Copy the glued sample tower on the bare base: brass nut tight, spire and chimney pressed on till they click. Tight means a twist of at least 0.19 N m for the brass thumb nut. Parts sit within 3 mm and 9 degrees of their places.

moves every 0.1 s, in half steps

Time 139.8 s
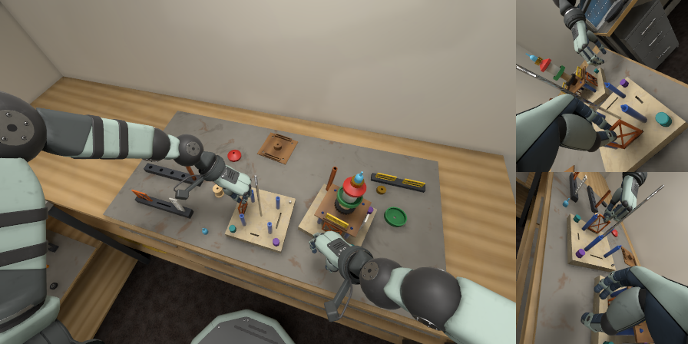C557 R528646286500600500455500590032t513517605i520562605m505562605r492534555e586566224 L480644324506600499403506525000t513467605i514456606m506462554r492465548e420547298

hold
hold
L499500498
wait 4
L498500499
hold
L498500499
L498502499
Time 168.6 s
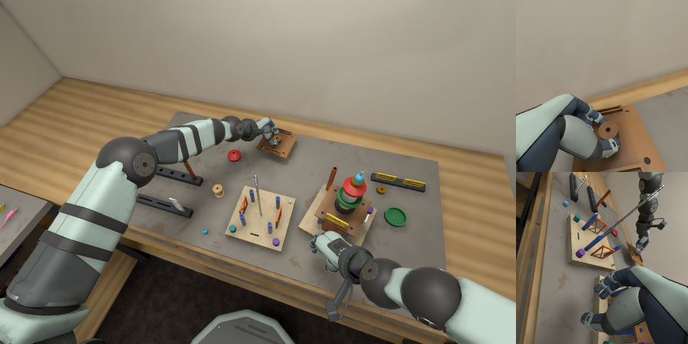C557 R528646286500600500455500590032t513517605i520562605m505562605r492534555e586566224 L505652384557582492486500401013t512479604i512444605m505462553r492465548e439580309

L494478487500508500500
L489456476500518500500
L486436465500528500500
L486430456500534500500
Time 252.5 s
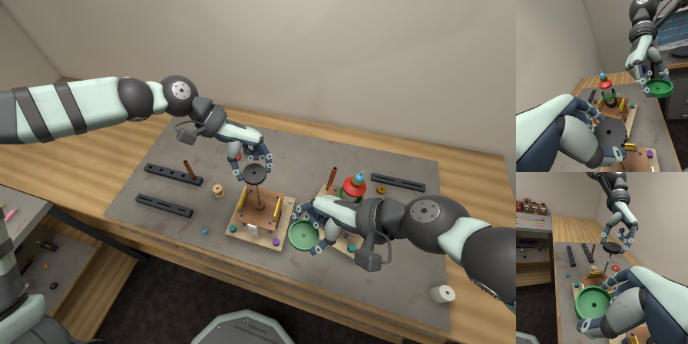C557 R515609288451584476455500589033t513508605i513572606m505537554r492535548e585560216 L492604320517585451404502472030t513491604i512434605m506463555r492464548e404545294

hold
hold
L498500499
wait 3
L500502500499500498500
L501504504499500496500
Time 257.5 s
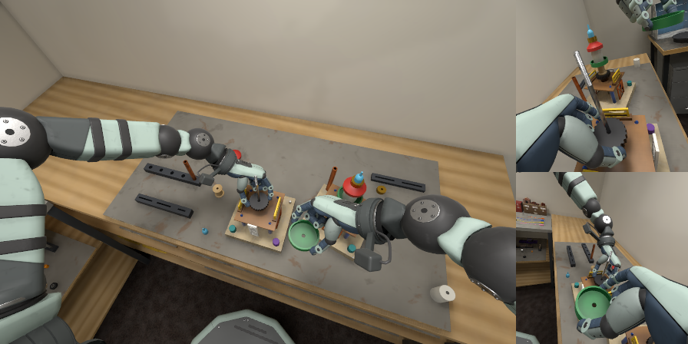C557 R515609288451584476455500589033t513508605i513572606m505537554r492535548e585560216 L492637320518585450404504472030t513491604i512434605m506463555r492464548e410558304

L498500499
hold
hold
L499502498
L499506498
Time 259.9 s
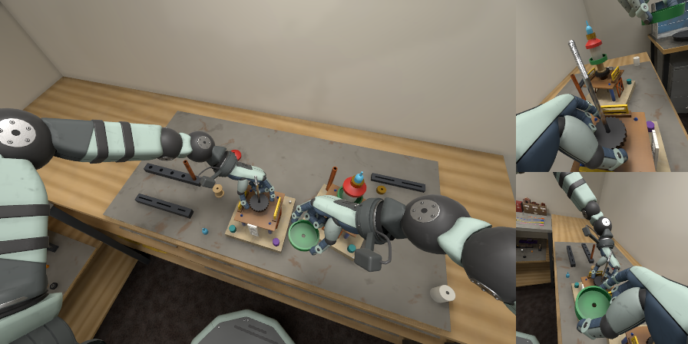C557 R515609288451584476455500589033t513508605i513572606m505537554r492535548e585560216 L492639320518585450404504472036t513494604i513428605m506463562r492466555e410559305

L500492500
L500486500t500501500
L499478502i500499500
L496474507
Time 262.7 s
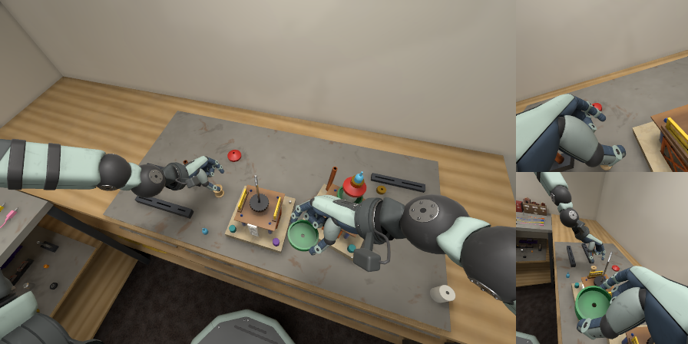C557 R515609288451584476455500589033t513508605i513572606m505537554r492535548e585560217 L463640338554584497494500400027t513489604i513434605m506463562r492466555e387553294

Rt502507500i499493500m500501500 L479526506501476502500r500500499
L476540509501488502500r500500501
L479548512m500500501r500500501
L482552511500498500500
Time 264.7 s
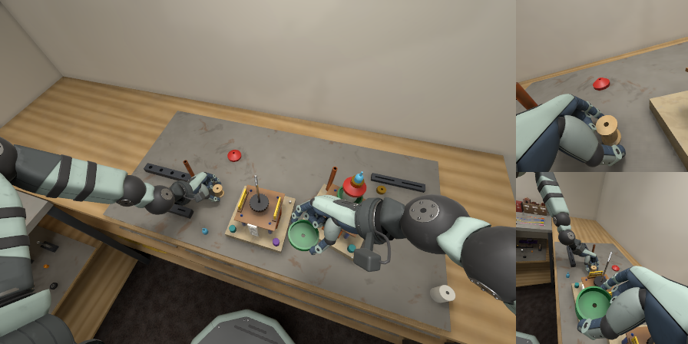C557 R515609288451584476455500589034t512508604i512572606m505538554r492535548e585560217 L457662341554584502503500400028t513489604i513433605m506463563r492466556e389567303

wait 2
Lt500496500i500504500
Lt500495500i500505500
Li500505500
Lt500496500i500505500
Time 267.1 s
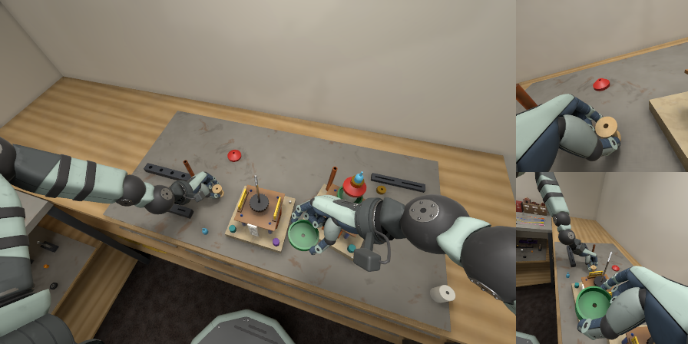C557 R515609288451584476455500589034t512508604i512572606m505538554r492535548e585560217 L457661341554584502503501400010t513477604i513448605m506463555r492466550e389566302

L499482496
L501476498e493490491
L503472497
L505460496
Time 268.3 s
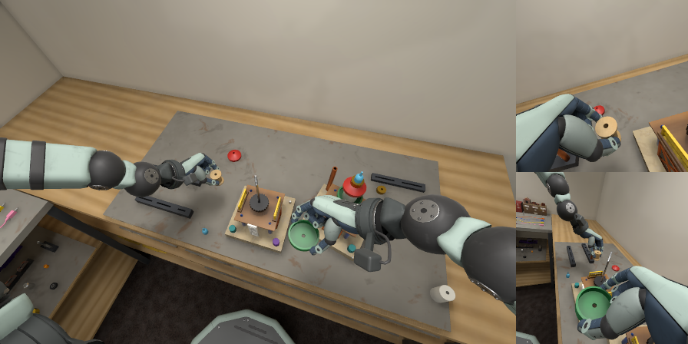C557 R515609288451584476455500589034t512508604i512572606m505538554r492535548e585560217 L464633336553584496492501400010t513478604i513448605m506463554r492465549e386548289

L512456492500538500500
L514458492500538500500
L514458490500536500500
L516458489499536498500
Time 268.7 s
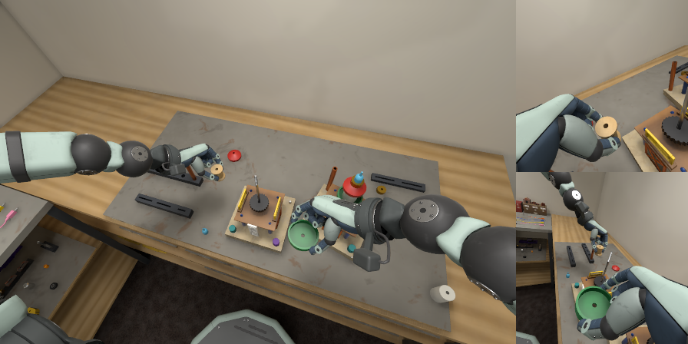C557 R515609288451584476455500589034t513508604i512572606m505538554r492535548e585560217 L466624334550585482466501406010t513478604i513448605m506463554r492465549e382548286

L516456489499538498500
L516454489500538500500
L515454487500536500500
L517456487500536500500
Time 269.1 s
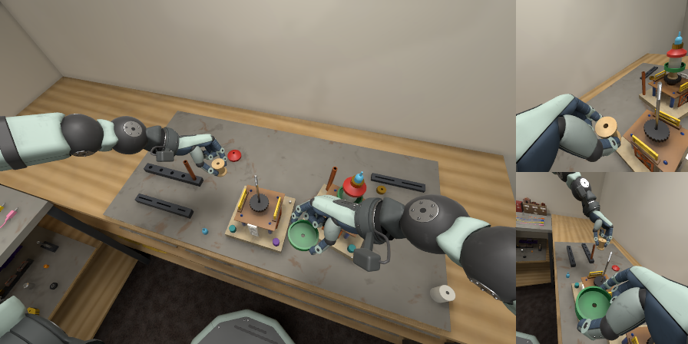C557 R515609288451584476455500589034t513508604i512572606m505538554r492535548e585560217 L470615332544584469442501419010t513478604i513448605m506463554r492465549e382546285

L516458489500536500500
L516458489500536500500
L516456489500536500500
L518458489500536500500
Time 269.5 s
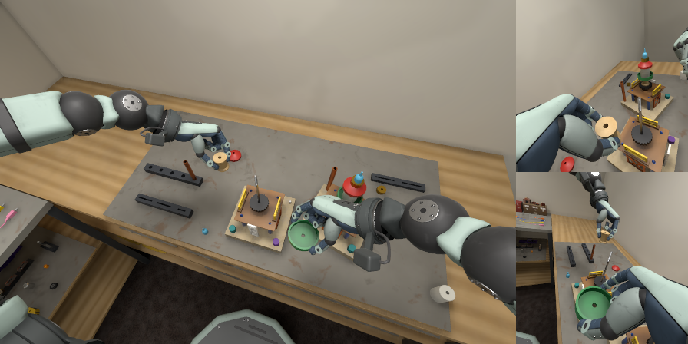C557 R515609288451584476455500589034t513508604i512572606m505538554r492535548e585560217 L473606329534584459423500436010t513478604i513448605m506463554r492465549e386545286

L521460488500536500500
L523466487500536500500
L525470487500534500500
L527478484499526498500
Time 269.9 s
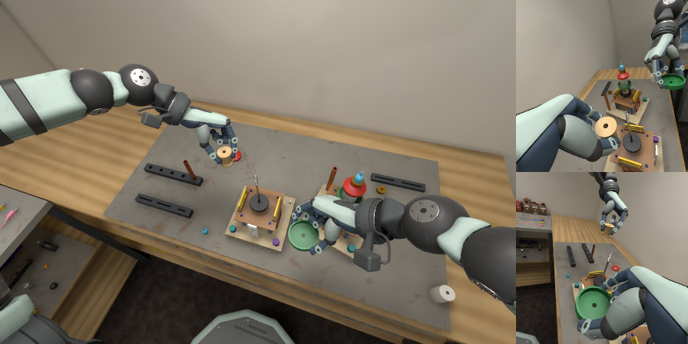C557 R515609288451584476455500589034t513508604i512572606m505538554r492535548e585560217 L478599327523585452409500458009t513477604i513448605m506463554r492465549e393544290

L531486479
L537494475
L539502475
Rt499507500 L538508479
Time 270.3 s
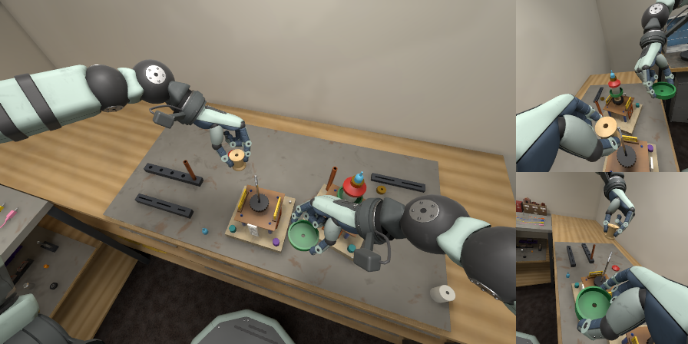C557 R515609288451584476455500589034t513508604i512572606m505538554r492535548e585560217 L485597323520584450407501463009t513477604i513448605m506463554r492465549e397543291

L536512481
L529512485
L516512489
L507510494
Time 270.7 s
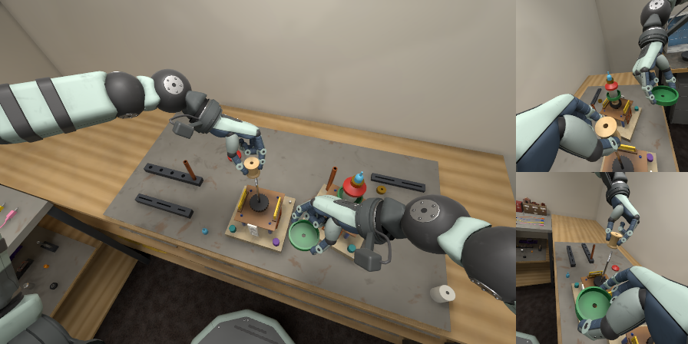C557 R515609288451584476455500589034t512508604i512571606m505538554r492535548e585560217 L491600320520584450407501463009t513477604i513448605m506463554r492465549e401543292

L503508495
L501506498
hold
hold
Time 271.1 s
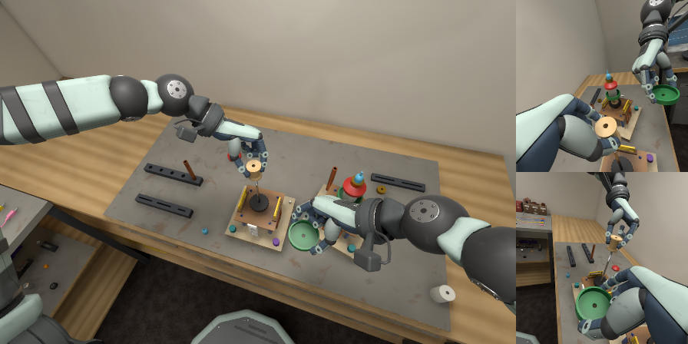C557 R515609288451584476455500589034t512508604i512571606m505538554r492535548e585560217 L492602320521584450407501463009t513477604i513448605m506463554r492465549e402544293

hold
L498502499502500501500
L500506500504500501500
L500506500
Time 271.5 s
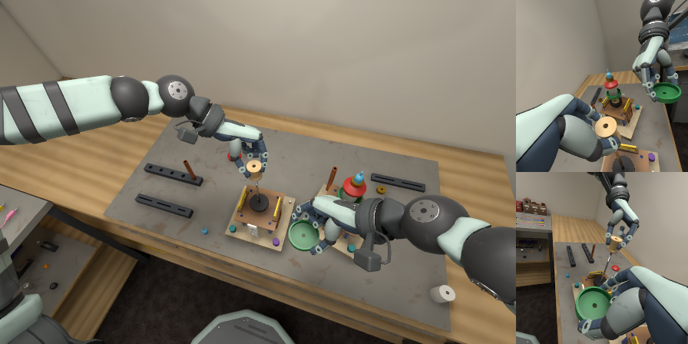C557 R515609288451584476455500589034t512508604i512571606m505538554r492535548e585560217 L492602320520585452407501463009t513477604i513448605m506463554r492465549e402543293

L500504500
Rt502507500 L498502499
L498500499
hold
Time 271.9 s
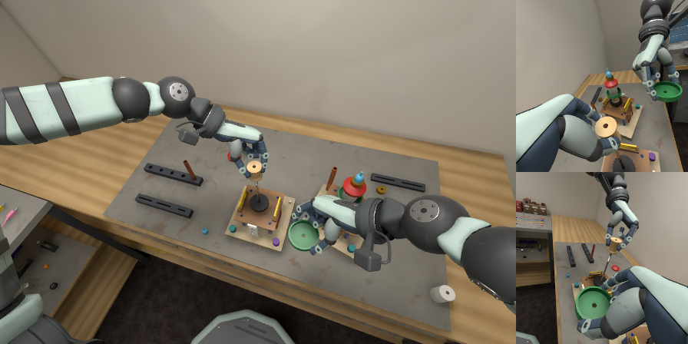C557 R515609288451584476455500589034t513508604i512571606m505538554r492535548e585560217 L492603320520585452407501463009t513477604i513448605m506463554r492465549e402544293

hold
L499500498
L499502498
L498502499
L498504499
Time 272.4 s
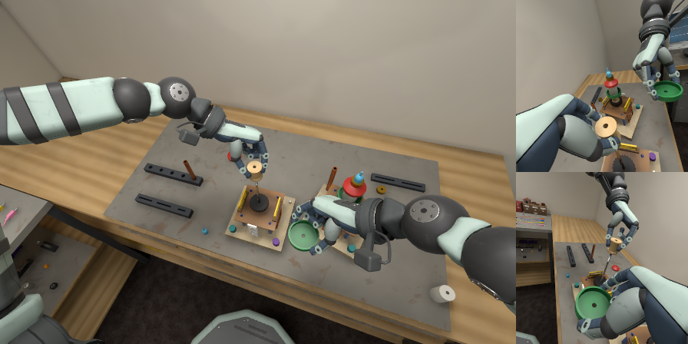C557 R515609288451584476455500589034t513508605i512572606m505538554r492535548e585560217 L492603320520585452407501463009t513477604i513448605m506463554r492465549e403544293

Rt499507500 L498504499
L498504499
L498506499
L499508498
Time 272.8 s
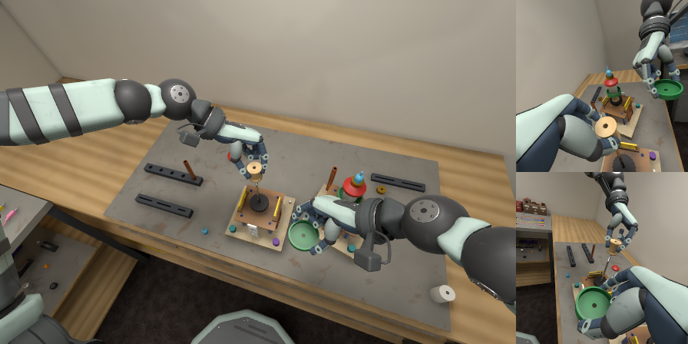C557 R515609288451584476455500589034t512508605i512571606m505538554r492535548e585560217 L492605320520585452407501463009t513477604i513448605m506463554r492465549e403544293

L499508496
L499506496
hold
L499500498
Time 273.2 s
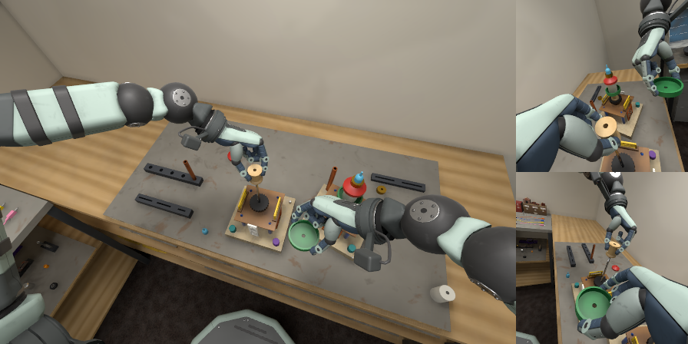C557 R515609288451584476455500589034t512508605i512571606m505538554r492535548e585560217 L492606320520585452407501463009t513477604i513448605m506463554r492465549e403545294

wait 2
L499502498
L498506499
L498512499
L499516498
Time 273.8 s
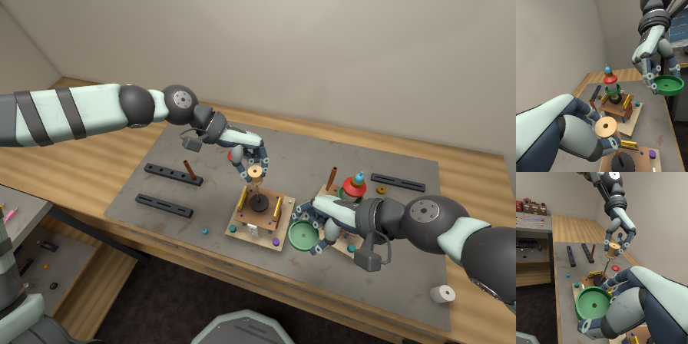C557 R515609288451584476455500589034t512508605i512571606m505538554r492535548e585560217 L492608320520585452407501463009t513478604i513448605m506463554r492465549e403545294

L499524498
L499530498
L499534498
L501536498
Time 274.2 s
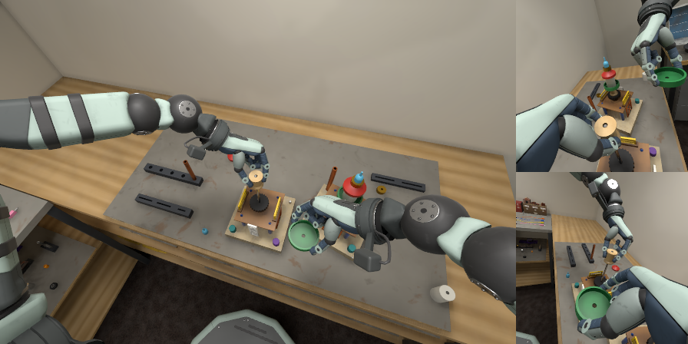C557 R515609288451584476455500589034t512508605i512571606m505538554r492535548e585560217 L493613320520585452407501463010t514478604i513449605m506463554r492465549e404547296

L500538500501500502500t499492499i501506499r500499499
L499532502e504518515
L498530501
L496532501
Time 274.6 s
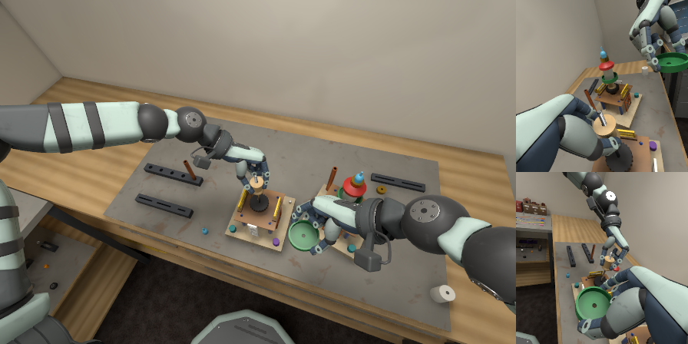C557 R515609288451584476455500589034t512508605i512571606m505538554r492535548e585560217 L493621320519585452407501464010t514478605i513449606m506463554r492464548e405550299

L496534501
L496532501
L496532501
L496530501
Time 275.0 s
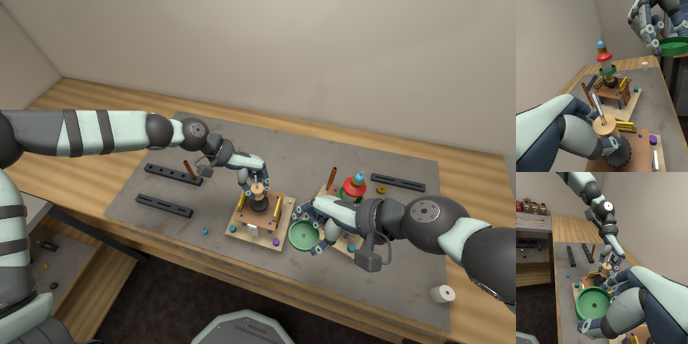C557 R515609288451584476455500589034t512508605i512571606m505538554r492535548e585560217 L492628320519585452407501464009t514478605i513449606m506463554r492464548e406553301

L496526501
L496518501
L498512499
L498508499
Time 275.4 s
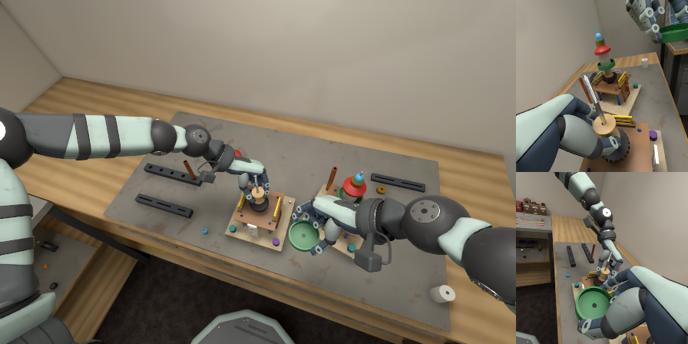C557 R515609288451584476455500589034t512508605i512571606m505538554r492535548e585560217 L492632320520585452407501463009t514478605i513449606m506463554r492464548e407555302

L498504499t498492498
hold
Rt502507499
hold
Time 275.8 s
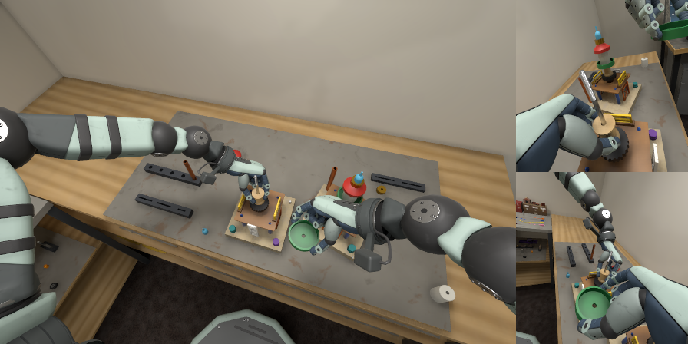C557 R515609288451584476455500589034t512508605i512571606m505538554r492535548e585560217 L492633320519585452407501463009t513477605i513448606m506463554r492464548e407555303

hold
L497500503
Rt499507500 L497502503
L497506503
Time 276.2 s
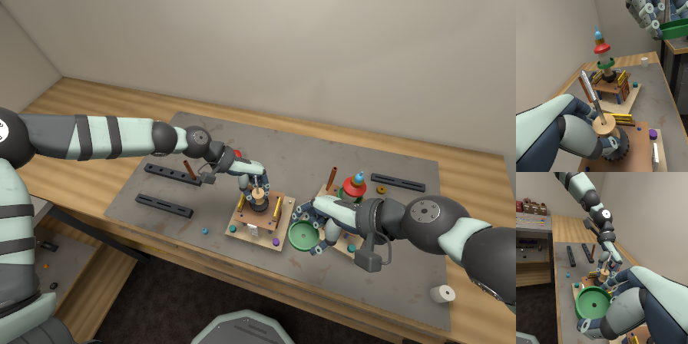C557 R515609288451584476455500589034t513508604i512572606m505538554r492535548e585560217 L492633320520585452407501464009t513477605i513448606m506463554r492464548e407556303

L497508503
L497508503
L497508503
L497508503
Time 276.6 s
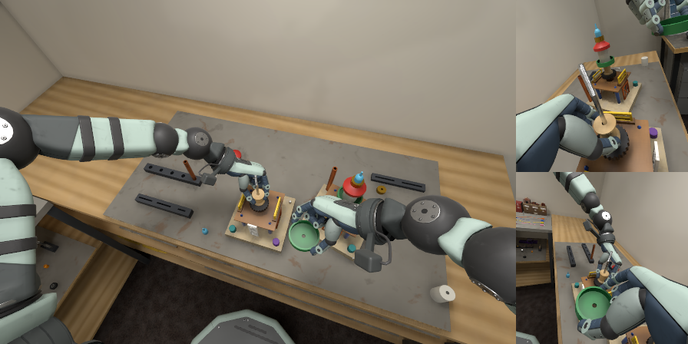C557 R515609288451584476455500589034t512508604i512572606m505538554r492535548e585560217 L492634320520585452407501464009t514477605i513448606m506463554r492464548e407556303

L497506503
hold
hold
L498502501
L498504499
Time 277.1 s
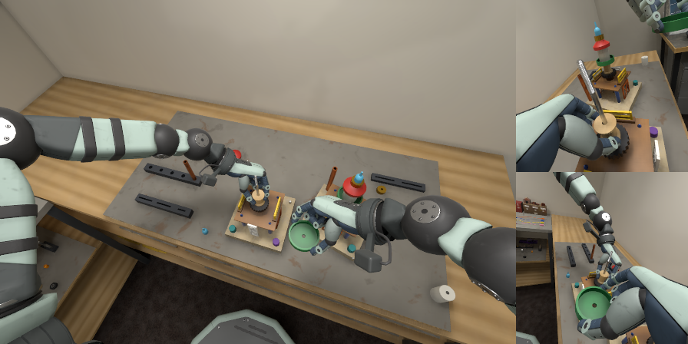C557 R515609287451584476455500589034t512508604i512572606m505538554r492535548e585560217 L492635320520585452407501464009t514478605i513448606m506463554r492464548e408557303

hold
L496504501t499494498i500505498
Lt500498500i500502500
Lt500501500i500499500
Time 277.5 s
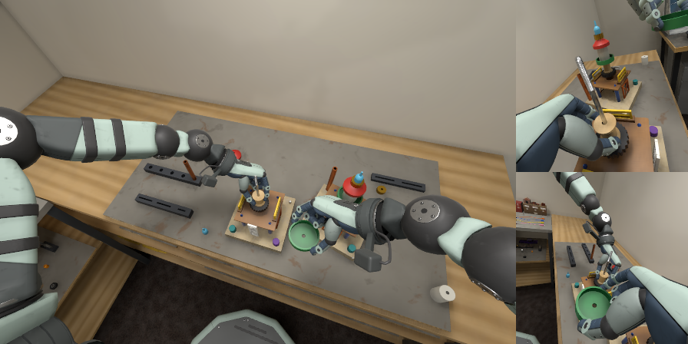C557 R515609288451584476455500589034t512508604i512572606m505538554r492535548e585560217 L492636320520585452407501464010t514478605i513448606m506463554r492464548e408557304

hold
Lt500501500i500499500
Li500499500
Lt499503500i499497500
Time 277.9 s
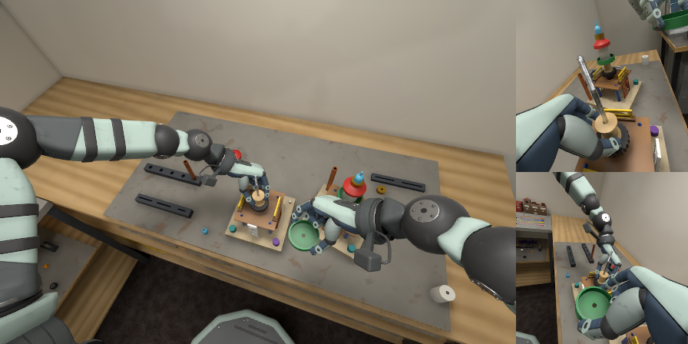C557 R515609288451584476455500589034t512508604i512572606m505538554r492535548e585560217 L492636321520585452407501463012t514480605i513447606m506463554r492464548e408557304

Lt499507499i500491499m500500502r500501502
Lt498511499i499486499m500500505r500501504
Lt498513499i499484499m500501506r500501505
Lt498511500i499487499m499500505r500501505
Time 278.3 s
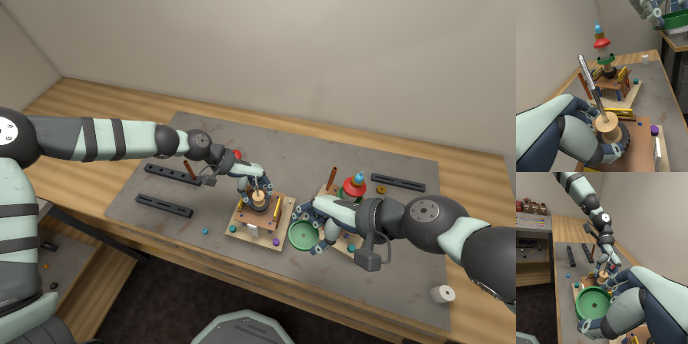C557 R515609288451584476455500589034t512508604i512572606m505538554r492535548e585560217 L492636321520585452407501463027t513489604i513434605m506463558r492465551e408557304

Lt499502500i500498500m499500504r500501504
Lt500496501i500504501
Lt500494501
hold
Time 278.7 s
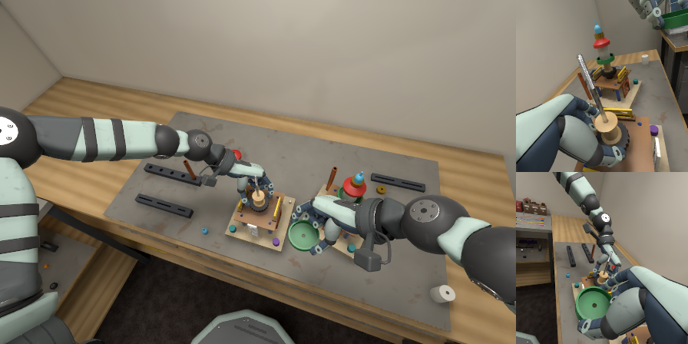C557 R515609288451584476455500589034t512508604i512572606m505538554r492535548e585560217 L492636321520585452407501463029t512490605i512433606m505463562r492466555e408557304

Lt500497500
hold
hold
hold
L498494501
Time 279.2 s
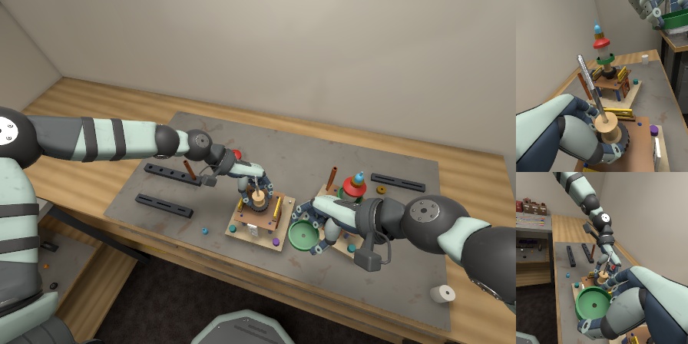C557 R515609288451584476455500589034t512508604i512572606m505538554r492535548e585560217 L492636321519585452407501463026t512487605i512434606m505463562r492466555e408557304

L497488505
L494484508
L493484512
L489482520
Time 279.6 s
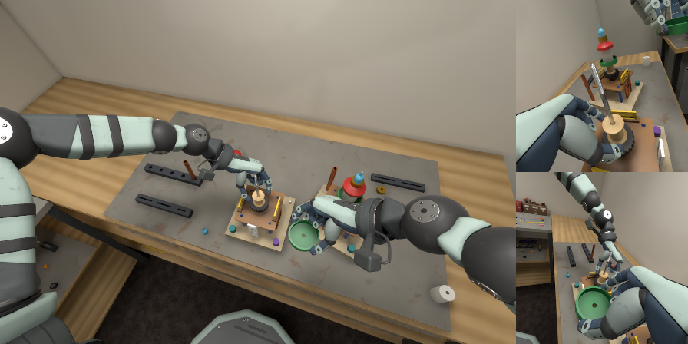C557 R515609288451584476455500589034t512508604i512572606m505538554r492535548e585560217 L491633323519585452407501463026t512487605i512434606m505463562r492466555e407556303

L486478531
L482476540
L480478547t500502500i500499500
L477486552505494503500
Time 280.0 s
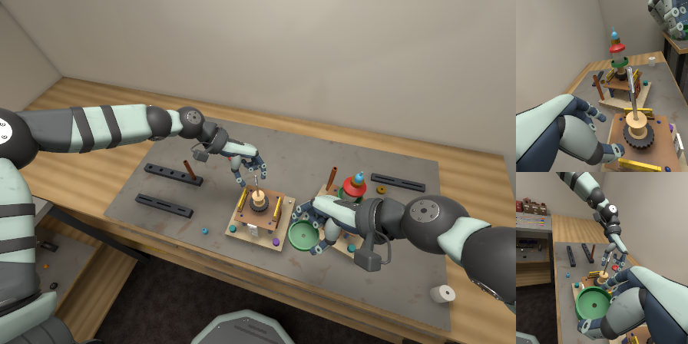C557 R515609288451584476455500589034t512508604i512572606m505538554r492535548e585560217 L488629332520586452407501463026t512487605i512433606m505463562r492466555e406557303

L476498555510486507500
L475510557513480511500t500503500i500497500
L471522558516476514500t500501500i500499500
L469530561519472515500t500504500i500496500
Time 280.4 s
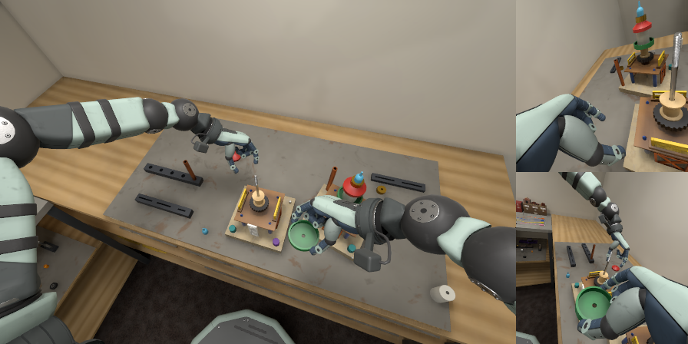C557 R515609288451584476455500589034t512508604i512572606m505538554r492535548e585560217 L482632345518591464414497449030t512490605i512432606m505463562r492466555e407556303

L467532561521472517500t500502500i500499500
L469530561521472517500t500505500i500495500
L473528558521474517500t500502500i500498500
L473528558519474515500t500505500i500495500
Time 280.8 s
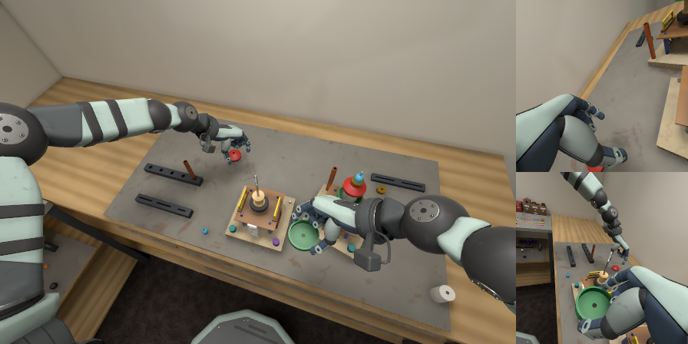C557 R515609288451584476455500589034t512508604i512572606m505538554r492535548e585560217 L476639359513597481426497433035t512493605i512428606m505463562r492466555e411555303

L473530560519472515500i500497500
L471530560521472515500t500506500i500494500
L474528555521474515500t500503500i500497500
L478522546516478512500t500505500i500495500
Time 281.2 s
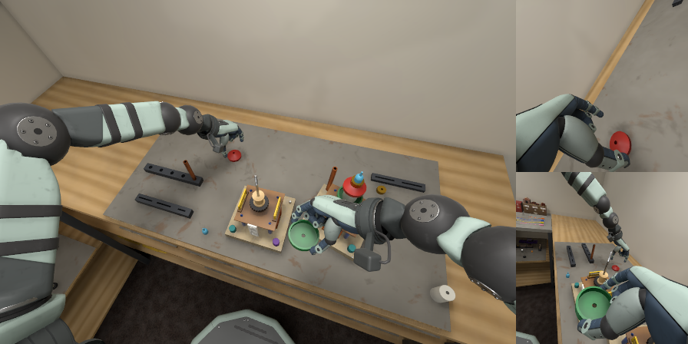C557 R515609288451584476455500589034t512508604i512572606m505538554r492535548e585560217 L470645372504600497440500420043t512499605i512422606m505463562r492466555e417557305

L486516533511484509500
L492508517
hold
hold
L498498499
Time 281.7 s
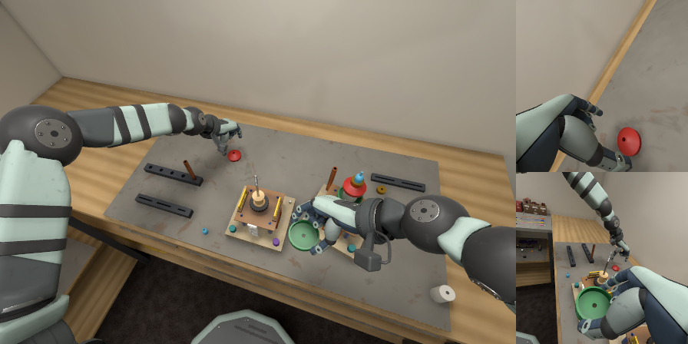C557 R515609288451584476455500589034t512508604i512572606m505538554r492535548e585560216 L469646375501600500444501417048t512502605i512419606m505463562r492466555e420559305

hold
hold
Lt500501500i501499500m500500504
Lt500504500i503496500m500496519
Lt501507499i505493499m499478536
